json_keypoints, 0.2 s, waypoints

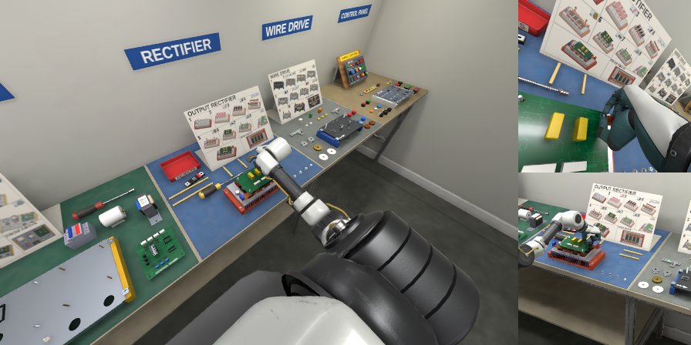R 507 -445 80, 7 -4 -100, 94 -33 8, 1, tips 18 34 106, 19 57 108, 7 44 71, -10 41 62, -21 39 56. Base. Head -39 48. Camera 51 -55 698, 52 -42 -75, -63 -77 0
{"arm": {"points": [497.8, -440.5, 200.0, 496.9, -441.5, 79.5, 516.6, -448.3, 81.2], "thumb": [18.0, 34.5, 106.0], "index": [18.7, 56.8, 108.4], "middle": [6.7, 43.9, 70.5], "ring": [-9.6, 40.5, 62.4], "little": [-21.0, 39.3, 56.4]}, "base": [0.0, 0.0, 0.000], "head": [-0.685, 0.838]}

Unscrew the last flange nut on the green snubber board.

{"arm": {"points": [498.6, -444.4, 199.4, 498.0, -444.3, 79.0, 517.9, -443.2, 80.5], "thumb": [18.4, 38.4, 104.4], "index": [19.3, 53.1, 106.2], "middle": [6.7, 43.9, 69.8], "ring": [-9.7, 40.4, 62.2], "little": [-21.0, 39.3, 56.6]}, "base": [-0.1, 0.0, 0.000]}
